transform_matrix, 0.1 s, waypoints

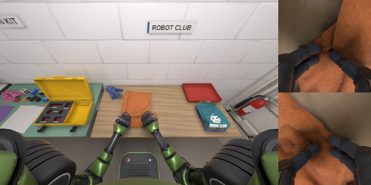R 417 -58 21, 0 8 -100, -97 23 2, 16, tips 0 -17 145, 12 16 147, -12 16 147. L 407 100 20, 0 -8 -100, 97 22 -2, 16, tips 0 17 145, 12 -15 147, -12 -16 147. Base. Head 0 52. Camera 107 0 856, 61 0 -79, 0 -100 0
right matrix: -0.231 -0.973 0.002 0.417 -0.970 0.231 0.076 -0.058 -0.074 0.015 -0.997 0.021; gripper: 0.016; thumb: 0.000 -0.017 0.145; index: 0.012 0.016 0.147; middle: -0.012 0.016 0.147
left matrix: -0.222 0.975 0.001 0.407 0.972 0.222 -0.077 0.100 -0.075 -0.016 -0.997 0.020; gripper: 0.016; thumb: 0.000 0.017 0.145; index: 0.012 -0.015 0.147; middle: -0.012 -0.016 0.147
base: 0.000 0.000 0.000
head: 0.001 0.908

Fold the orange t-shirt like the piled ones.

right matrix: -0.231 -0.973 0.002 0.416 -0.970 0.231 0.076 -0.058 -0.074 0.015 -0.997 0.019; thumb: 0.000 -0.017 0.146
left matrix: -0.226 0.974 0.004 0.407 0.971 0.226 -0.078 0.100 -0.077 -0.014 -0.997 0.019; thumb: 0.000 0.016 0.145; index: 0.012 -0.017 0.147; middle: -0.012 -0.015 0.146
base: 0.000 -0.001 0.000
head: 0.001 0.921
